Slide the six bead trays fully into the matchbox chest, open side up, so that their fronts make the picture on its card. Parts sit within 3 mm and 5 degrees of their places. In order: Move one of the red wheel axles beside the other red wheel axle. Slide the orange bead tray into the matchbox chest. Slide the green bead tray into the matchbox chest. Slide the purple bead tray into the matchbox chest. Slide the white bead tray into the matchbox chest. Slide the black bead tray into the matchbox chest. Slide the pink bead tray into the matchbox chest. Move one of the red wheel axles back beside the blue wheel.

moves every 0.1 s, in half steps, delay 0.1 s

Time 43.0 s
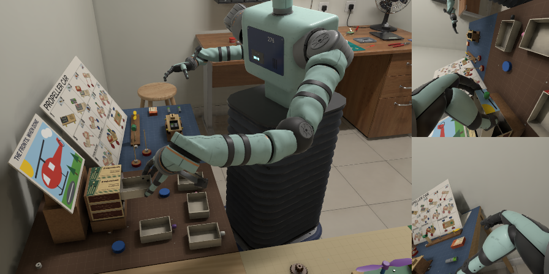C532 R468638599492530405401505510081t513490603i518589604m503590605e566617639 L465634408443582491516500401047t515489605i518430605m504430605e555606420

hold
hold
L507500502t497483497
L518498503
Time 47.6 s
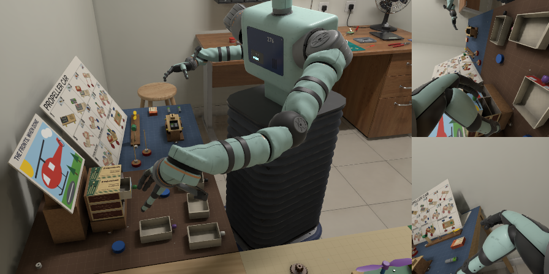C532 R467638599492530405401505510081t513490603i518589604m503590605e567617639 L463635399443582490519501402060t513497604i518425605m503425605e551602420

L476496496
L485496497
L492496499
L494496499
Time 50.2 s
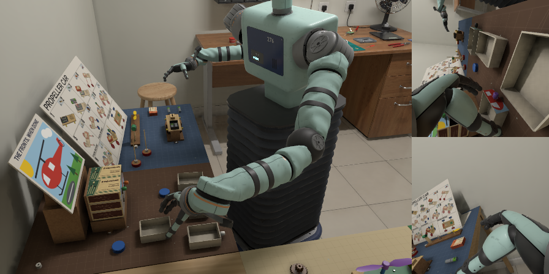C532 R467638599492530405401505510081t513490603i518589604m503590605e566617639 L477653395442581487521500402070t512502604i518420605m503420605e563614421

L501510502t500491501i500505501m500503500
Lt500499500i500501500m500501500
L503498500t500494500i500504500m500503500
Lt500501500i500499500
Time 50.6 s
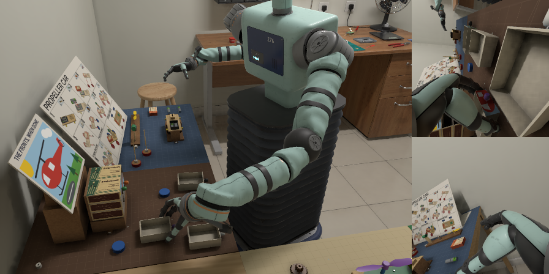C532 R467638599492530405401505510081t513490603i518589604m503590605e567617639 L477657395442581487521499402061t513496605i518424606m504422605e561614422

Lt500497500i500504500m500505500
Lt500497500m500505500
Lt500497500i500503500m500505500
Lt500497500i500503500m500505500
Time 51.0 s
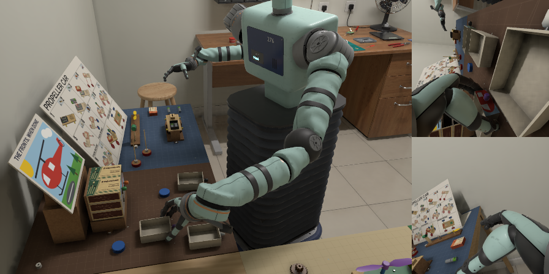C532 R467638599492530405401505510081t513490603i518589604m503590605e567617639 L477657395442581487521499402055t513494605i518427606m504427605e562614422

Lt500497500i500503500m500505500
Lt500502500m500500499
Li500504500m500499500
Li500504500
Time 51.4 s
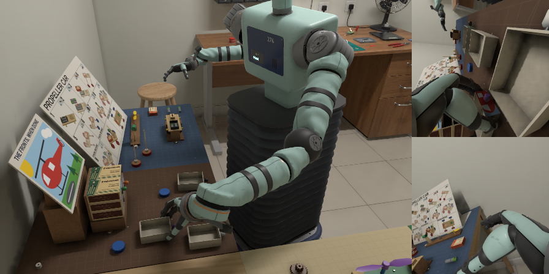C532 R467638599492530405401505510081t513490603i518589604m503590605e566617639 L477657395442581487521499402051t513494605i518429606m504430605e562614422

Lt500501500i500504500
Lt500497500i500501500m500502500
Lt501489499i500504499m500504499
Lt501483499i500508499m500506499
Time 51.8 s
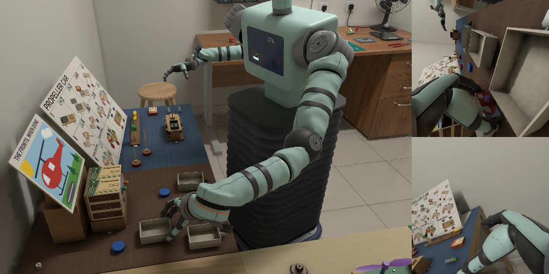C532 R467638599492530405401505510081t513490603i518589604m503590605e566617639 L477657395442581487521499402052t512496605i518432606m504429605e562614422

Lt501484499i500509499
L501494502t501483498i500513498m500507499
L498480504
L495464512m500507499
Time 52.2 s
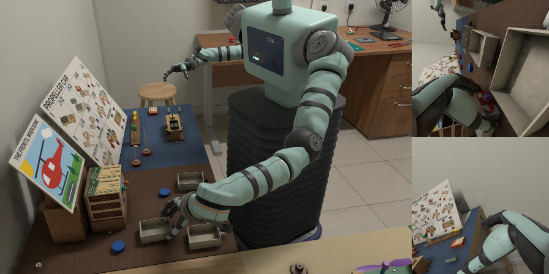C532 R467638599492530405401505510081t513490603i518589604m503590605e567617639 L477656395442581487521499402047t513492605i518432605m504432605e562614421

L492452528
L489446543501502502500
L487450554501504502500
L485456554502504499500
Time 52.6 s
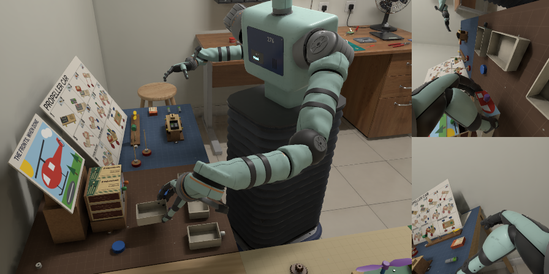C532 R467638599492530405401505510081t513490603i518589604m503590605e567617639 L475646402442580487521499402047t513492604i518433605m504432605e564614420

L472470536
L464484516501502502500
L475492505
hold
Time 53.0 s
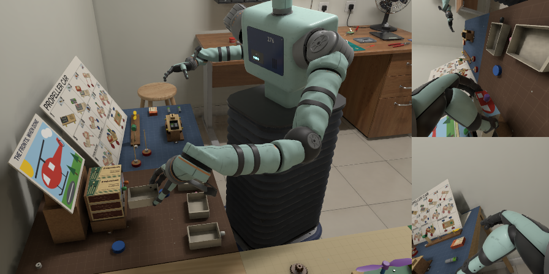C532 R467638599492530405401505510081t513490603i518589604m503590605e566617639 L468641409442581489519500402047t513492604i518433605m504432605e561613421

L503496500
hold
hold
hold
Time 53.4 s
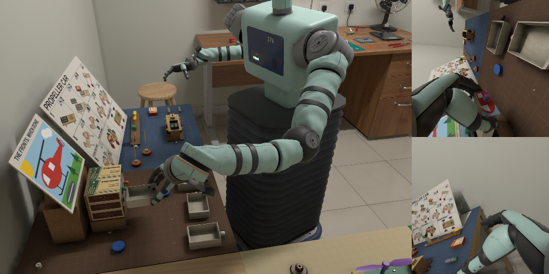C532 R467638599492530405401505510081t513490603i518589604m503590605e567617639 L468641409442581489519500402047t513492604i518433605m504432605e560613421

L497496503500502503500
L493496504498502504500
L493496501498502504500
L494498499
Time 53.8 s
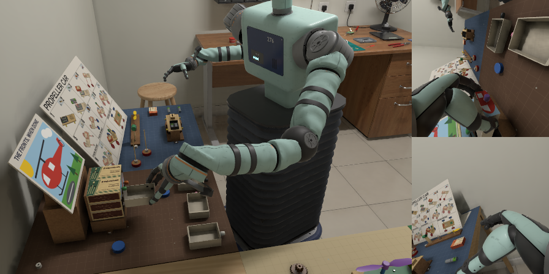C532 R467638599492530405401505510081t513490603i518589604m503590605e567617639 L467641409440579489518500402047t513492604i518433605m504432605e559613422

L489498499
L485496497
L492496499
L498498501
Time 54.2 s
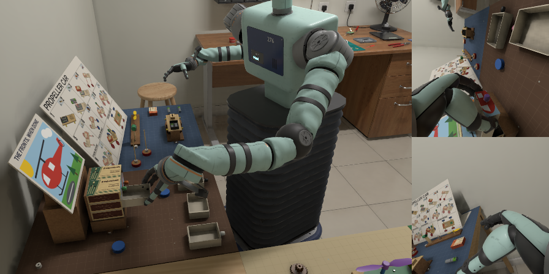C532 R467638599492530405401505510081t513490603i518589604m503590605e567617639 L464641409440579489517500402047t513492604i518433605m504432605e556611423

hold
L503496500t499483498
hold
hold
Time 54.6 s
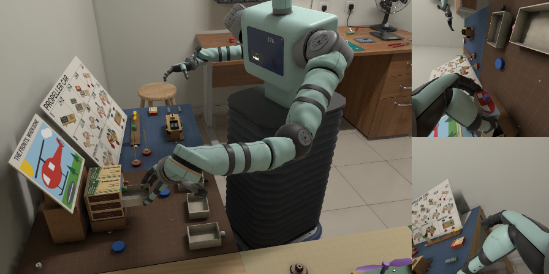C532 R467638599492530405401505510081t513490603i518589604m503590605e567617639 L464641409440579489517500402047t513492604i518433605m504433605e556611423

L487498497
L475498495
L468496495
L467496494
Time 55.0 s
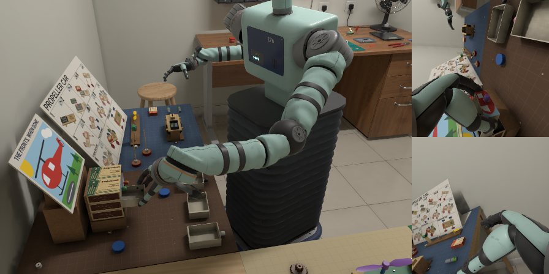C532 R467638599492530405401505510081t513490603i518589604m503590605e567617639 L461641408440579489517500402047t512492604i518433605m504432605e552609424

L473496496
L482494497t501487499i499508499m500504499
L492494499t500496500i500503500m500502500
Lt500501500i500499500m500499500
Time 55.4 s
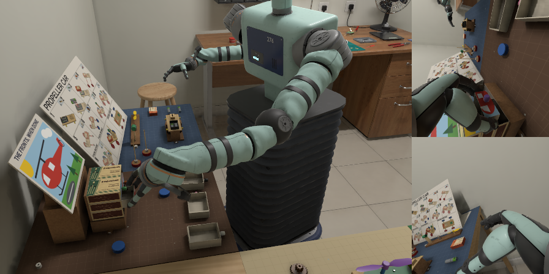C532 R467638599492530405401505510081t513490603i518589604m503590605e567617639 L454641407440579489517500402048t512493604i518433605m503432605e544603426

Lt500501500i500499500
L503498500t500501500i500498500m500498500
Lt500501500i500498500m500497500
Lt500504500i500493500m500494500
hold
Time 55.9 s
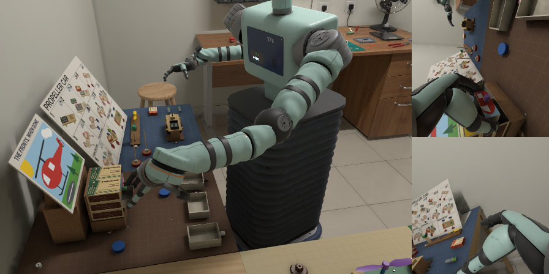C532 R467638599492530405401505510081t513490603i518589604m503590605e567617639 L454641407440579489517500402054t512496604i518430605m503429605e543603427

Lt500502500i500496500
Lt501499500
L506496501m500499500
L524496504
L545496507
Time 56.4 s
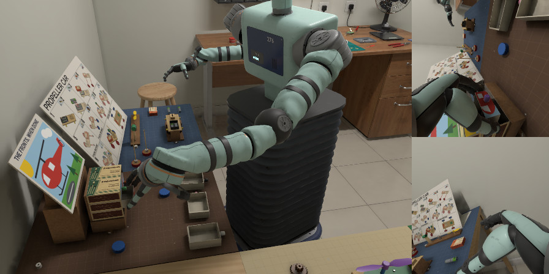C532 R467638599492530405401505510081t513490603i518589604m503590605e567617639 L454641407440579489517500402060t513498604i518425605m503425605e544603426

L554498503
L551500492
L536502471
L522502454
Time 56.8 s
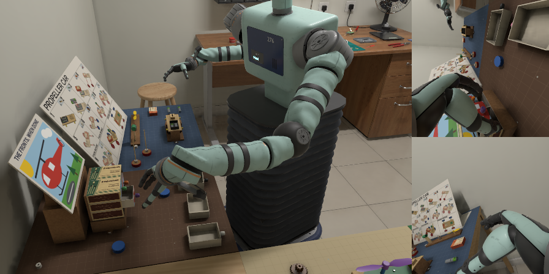C532 R467638599492530405401505510081t513490603i518589604m503590605e567617639 L464641407440579488518499402060t513497604i518425605m503424605e555611423

L506502464
L493498482
L481496492
L472496494
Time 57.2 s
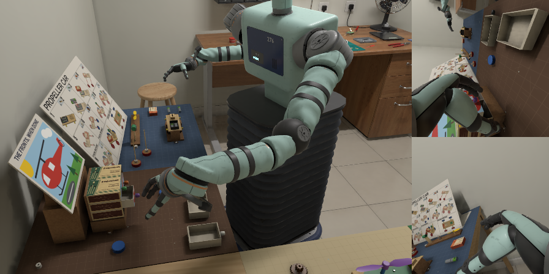C532 R467638599492530405401505510081t513490603i518589604m503590605e566617639 L466642399439579489517500402060t513497604i518425605m503424605e553607422

L471496496
L476498496
L485496497
L490496500
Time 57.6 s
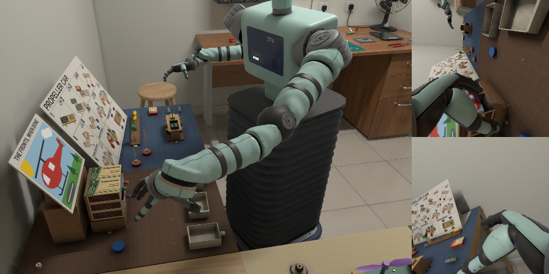C532 R467638599492530405401505510081t513490603i518589604m503590605e567617639 L460642398439579489517500401060t513497604i518425605m503424605e543599425

L494496499
L500496500
L513496503
L527496504t500502500i500497500m499498500
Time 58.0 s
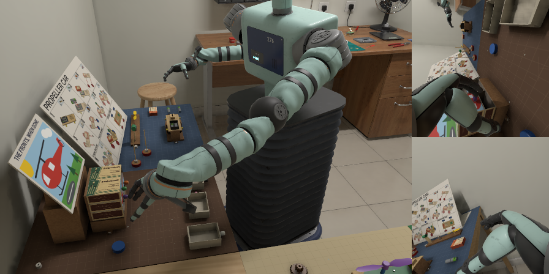C532 R467638599492530405401505510081t513490603i518589604m503590605e567617639 L458642398439579489517500401060t513497604i518425605m504424605e539595426

L544492503t500505500i500495500m500495500
L560490500
L574486496502500499500e581536470
L585480493
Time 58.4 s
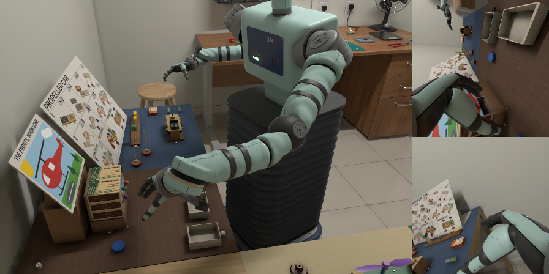C532 R467638599492530405401505510081t513490603i518589604m503590605e567617639 L466641398440579488518499402068t513501604i518420605m503420605e553607421

L591480488503502497500
L593478484
L593480484502502496500
L593484484
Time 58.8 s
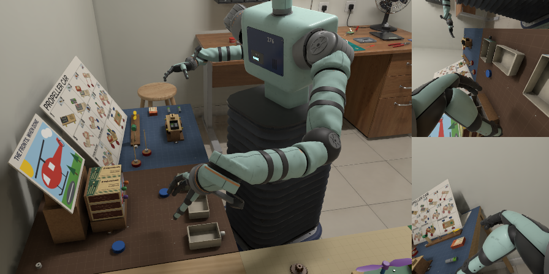C532 R467638599492530405401505510081t513490603i518589604m503590605e567617639 L485637396441580489518499402070t513502604i518420605m504419605e573611415

L591492482503504497500
L586502482503504497500
L565522485502502496500
L541536490
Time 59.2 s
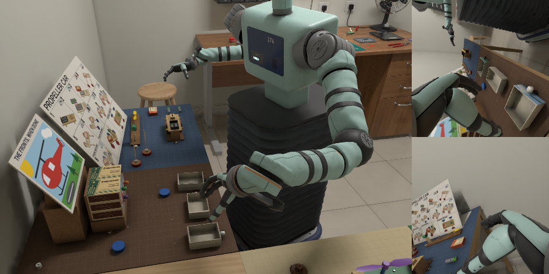C532 R467638599492530405401505510081t513490603i518589604m503590605e566617639 L503636392443581490516499401070t513502604i518420605m504419605e590610413

L520524496
L507504499
hold
hold
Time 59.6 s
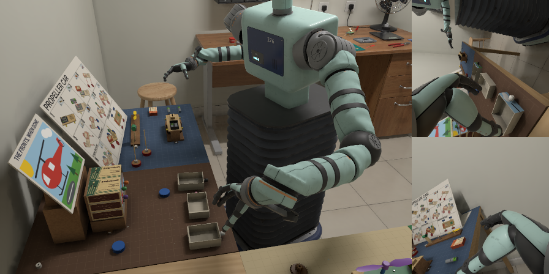C532 R467638599492530405401505510081t513490603i518589604m503590605e566617639 L511641390444582491516500401070t513502604i518420605m504419605e593612414

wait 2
L493518501
L487538500
L486542499
L489542499500498500500
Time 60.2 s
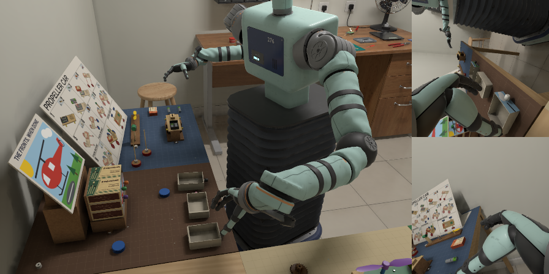C532 R467638599492530405401505510081t513490603i518589604m503590605e566617639 L509646390444582491516500401070t513502604i518420605m504419605e591614415

L493538501
L498530501t500496500i500503500m500503500
L501520502i500502500m500501500
L501510502t500491501i500506501m500503500
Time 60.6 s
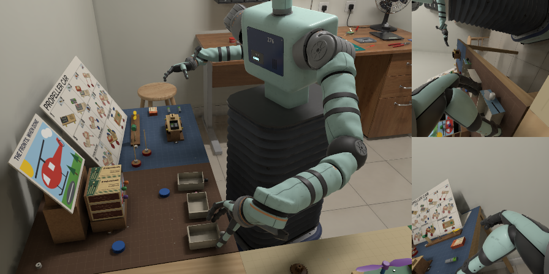C532 R467638599492530405401505510081t513490603i518589604m503590605e566617639 L507655390444582491516500401069t513501604i518421605m504420605e587617417

Lt500498500i500502500m500501500
L501498502t500501500m500502500
L501498502t500500499i500500499m500503500
Lt500496500i500504500m500505500
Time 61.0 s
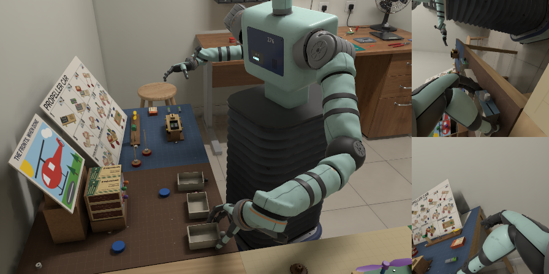C532 R467638599492530405401505510081t513490603i518589604m503590605e566617639 L507657390444582491517500401061t513497605i518424605m504423605e587618417

Li500505500m500505500
Lt500495500i500506500m500505500
Lt500496500i500505500m500505500
Lt500501500i500501500m500505500
